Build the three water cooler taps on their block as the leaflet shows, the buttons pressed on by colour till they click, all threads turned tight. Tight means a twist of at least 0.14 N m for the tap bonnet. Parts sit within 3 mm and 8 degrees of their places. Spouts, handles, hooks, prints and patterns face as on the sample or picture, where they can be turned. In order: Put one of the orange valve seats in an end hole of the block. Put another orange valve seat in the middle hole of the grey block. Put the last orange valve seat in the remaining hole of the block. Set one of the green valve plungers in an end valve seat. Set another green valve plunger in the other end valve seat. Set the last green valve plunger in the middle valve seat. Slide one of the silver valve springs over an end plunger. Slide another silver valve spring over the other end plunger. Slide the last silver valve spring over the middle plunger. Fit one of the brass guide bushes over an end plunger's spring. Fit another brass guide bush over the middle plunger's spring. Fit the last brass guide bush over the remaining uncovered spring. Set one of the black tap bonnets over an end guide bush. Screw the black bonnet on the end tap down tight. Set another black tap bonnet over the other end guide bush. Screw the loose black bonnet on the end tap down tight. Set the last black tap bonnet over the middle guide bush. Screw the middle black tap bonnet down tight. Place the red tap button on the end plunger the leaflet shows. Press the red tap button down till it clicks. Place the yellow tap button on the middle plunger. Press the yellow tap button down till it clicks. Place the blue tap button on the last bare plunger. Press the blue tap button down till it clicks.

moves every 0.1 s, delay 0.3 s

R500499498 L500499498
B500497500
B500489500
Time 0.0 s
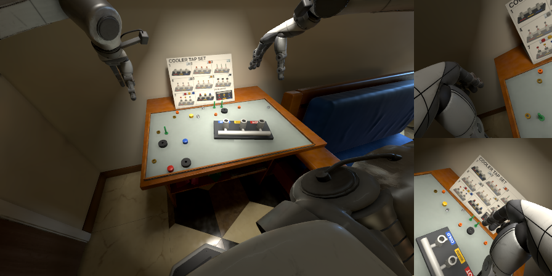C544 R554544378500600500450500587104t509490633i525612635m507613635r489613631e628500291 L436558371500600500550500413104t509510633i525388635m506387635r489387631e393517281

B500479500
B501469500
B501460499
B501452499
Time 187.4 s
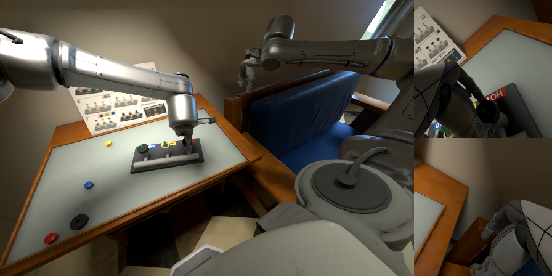C544 R545570402500600500475500597029t514520634i517582635m507547580r489543571e624524323 L483605353499600499525500403022t514476634i517424635m507452569r489455561e420513294

L500500500500493499500t500501500
L500499499500469499500t500502500i501499500
L500499498500455499500t499503500i500497501
L500499499500451500500
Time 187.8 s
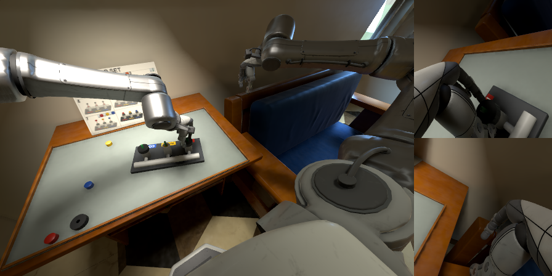C544 R545570402500600500475500597029t514520634i517582635m507547580r489543571e624524323 L483605352499600500473500404024t514478634i517422635m507453570r489456562e407517290

L499499500500451501500t500501500i500499500
L499499499500450501500i500499500m500500505r500501504
L499499498501450501500m500500507r500501506
L500499498500450501500i499498500m500500507r500501506
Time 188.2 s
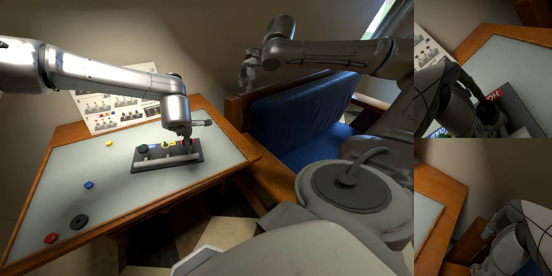C544 R545570402500600500475500597029t514520634i517582635m507547580r489543571e624524323 L483605353501600499529499404028t513481634i517420635m507453570r489456562e420514294

L500499498500451501500m500500505r500500505
L499500498500451501500m500500504
L500500498500451501500t501497500i500504500r500500503
L500499498500451500500t501495500e523535510
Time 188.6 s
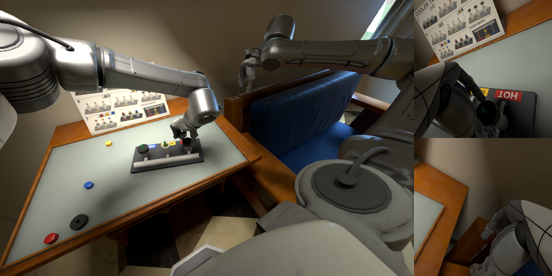C544 R545570402500600500475500597029t514520634i517582635m507547580r489543571e624524323 L482605353501600500586499450028t513481634i517419635m507453576r489457567e437517300

L500499498500463500500i500505500r500500501
L499500498499482500500t501496500i500505500
L499500498500507500500t500501500
L499500498500531500500t500497500i500503500
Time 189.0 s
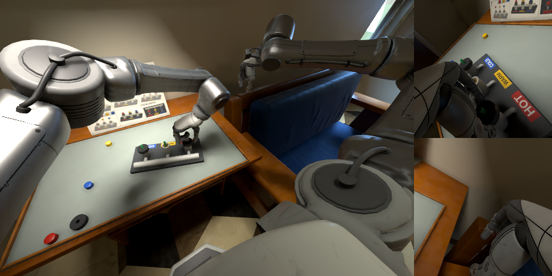C544 R545570402500600500475500597029t514520634i517582635m507547580r489543571e623524323 L482605352500600500598500522025t514479634i516421635m507453580r489457571e447528304

L499499499500544500500t500490498i501508498m500500498r500499498
L500499499501548500500t501483497i502514497m500500496r500500497
L500499499501549500500t501482496i502515496r500500497
L499499499500549500500t501481496i502516496m500500496r500500497
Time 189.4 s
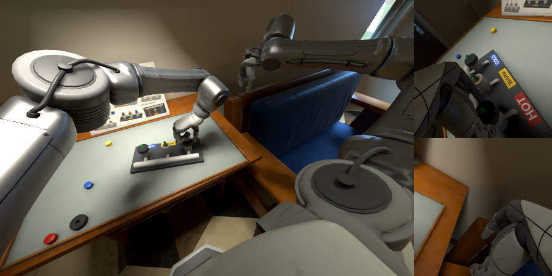C544 R545570402500600500475500597029t514520634i517582635m507547580r489543571e624524323 L482605352500600500599500516024t514479634i516424636m507453580r489457572e446528303

L499499499500548500500t501481496m500500497r500500497e464490491
L499499499500548499500t501482496m500500497r500500497
L499499499500548499500t501481496m500500497r500500497
L499499499500548499500t501482496m500500497r500499497
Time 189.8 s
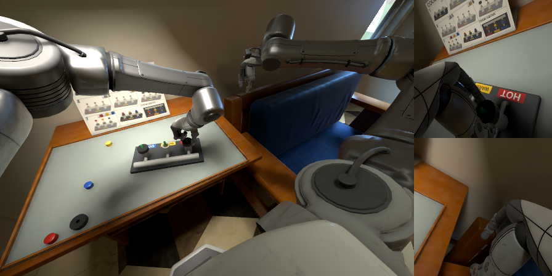C544 R545570402500600500475500597029t514520634i517582635m507547580r489543571e624524323 L482605352500600500584500445022t514477634i516425635m507453576r489457568e435518300

L500499499500548499500t501491498i501508498m500500499r500500499
L499499499500548499500t500501500i500501500m500500502r500500502
L499499500501537499500i501500500
L499499500501517498500t500501500i501500500
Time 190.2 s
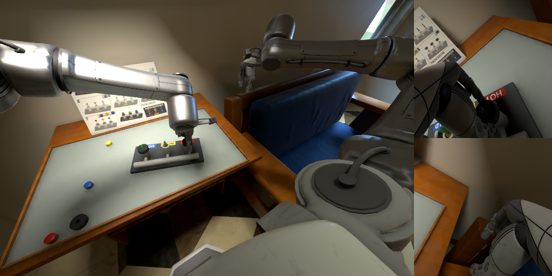C544 R545570402500600500475500597029t514520634i517582635m507547580r489543571e624524323 L483605352499600500524500403021t514477634i516425635m507453572r489456564e417517295

L499499499500493498500t500501500i500499500
L500499499499469499500
L500499499499455500500t499503500i499497500e540487514
L500499499500451501500t500502500i500497500
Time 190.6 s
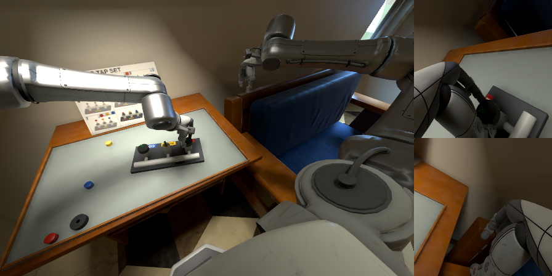C544 R545570402500600500475500597029t514520634i517582635m507547580r489543571e624524323 L483605353499600501473500404024t514479634i517423635m507453573r489456566e405521290

L499499499501450501500
L499499499500450501500m500500503r500500503
L499499499500449501500i500499500m500500505r500500504
L499499498500450501500m499500505r500500504
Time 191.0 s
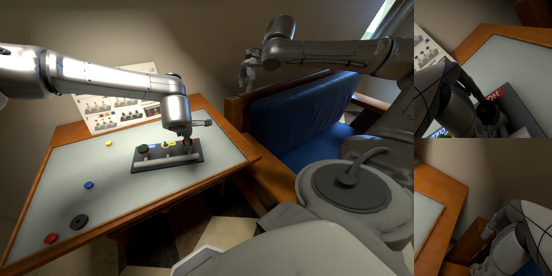C544 R545571402500600500475500597029t514520634i517582635m507547580r489543571e624524323 L483605353500600500529499404028t513481634i516420635m507453573r489456566e418517295

L500499498500450501500
L500500498500450501500m500500502
L500500497500451501500t501496500i500503500r500500501e530522507
L500499498500451500500t501495500i500505500
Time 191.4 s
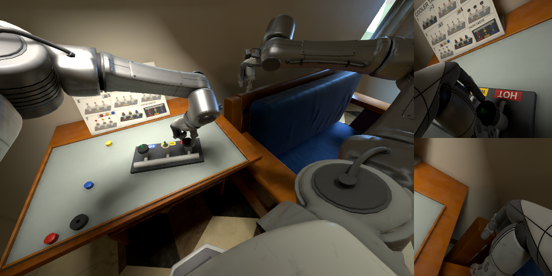C544 R545571402500600500475500597029t514520634i517582635m507547580r489543571e624524323 L482605353501600500586500449029t513481634i516418635m507453578r489456570e435520300

L500499498500462500500
L499500498500482501500t500499500i500505500
L499500498500507500500i500501500
L499499499500531500500t501493499i501506499m500499499r500500499e495480496
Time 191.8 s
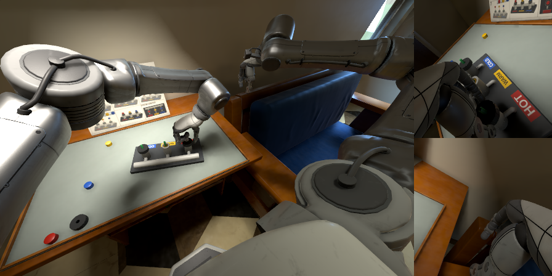C544 R545571402500600500475500597029t514520634i517582635m507547580r489543571e624524323 L482605352500600500598500522025t514478634i516421635m507454580r489456571e447529304

L499499499500545500500t501486497i501512497m500500497r500500497
L499498498500548500500t501482496i502516496m500500496
L499498498500549500500t502482496r500500497
L499499499500549500500t501482496i502516496m500500497r500500497e468485492
